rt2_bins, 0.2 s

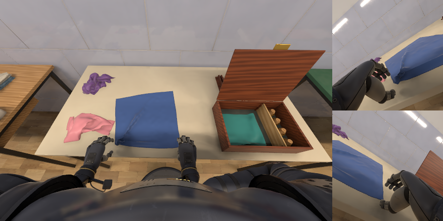R 284 -66 40, 50 7 -86, 87 -5 50, 40, tips 15 20 125, 21 75 125, 4 74 125, -13 75 121, -27 76 109. L 283 272 40, 49 -9 -87, -87 -3 -49, 40, tips 15 -19 124, 21 -74 125, 4 -74 126, -13 -75 122, -28 -76 109. Base. Head 0 57. Camera 120 0 624, 54 0 -84, 0 -100 0

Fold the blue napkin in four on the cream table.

0 128 128 143 128 128 128 149 128 128 128 128 128 128 128 128 128 128 128 128 128 128 128 128 128 143 128 128 128 147 128 128 128 128 128 128 128 128 128 128 128 128 128 128 128 128 128 128 128 128
